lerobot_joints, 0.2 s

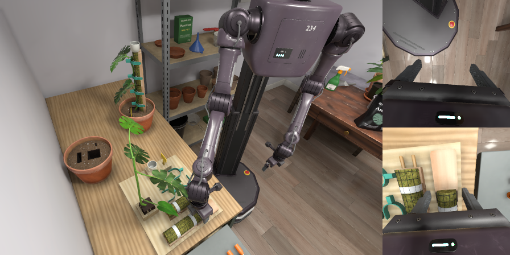R joints 21 4 23 52 -4 -80 39, 494 -340 830, -9 13 -99, 85 53 0, 69. L joints -16 10 -29 61 -7 -57 64, 142 168 666, -27 9 -96, -44 88 20, 110. Torso joints 939. Base. Camera 870 -473 1665, -72 12 -68, 9 99 8
{"right_j1.pos": 20.7, "right_j2.pos": 3.7, "right_j3.pos": 22.6, "right_j4.pos": 51.5, "right_j5.pos": -3.5, "right_j6.pos": -79.6, "right_j7.pos": 39.3, "right_grip.pos": 63, "left_j1.pos": -16.2, "left_j2.pos": 10.0, "left_j3.pos": -28.7, "left_j4.pos": 60.6, "left_j5.pos": -7.3, "left_j6.pos": -57.3, "left_j7.pos": 63.5, "left_grip.pos": 100, "t1.pos": 938.6, "forward.pos": 0.0, "left.pos": 0.0, "turn_left.pos": 0.0}

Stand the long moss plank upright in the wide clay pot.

{"right_j1.pos": 27.3, "right_j2.pos": 6.8, "right_j3.pos": 25.5, "right_j4.pos": 38.6, "right_j5.pos": -4.7, "right_j6.pos": -77.1, "right_j7.pos": 37.4, "right_grip.pos": 63, "left_j1.pos": -16.2, "left_j2.pos": 10.1, "left_j3.pos": -28.7, "left_j4.pos": 60.7, "left_j5.pos": -7.3, "left_j6.pos": -57.3, "left_j7.pos": 63.6, "left_grip.pos": 100, "t1.pos": 938.6, "forward.pos": -0.1, "left.pos": -0.1, "turn_left.pos": 0.0}
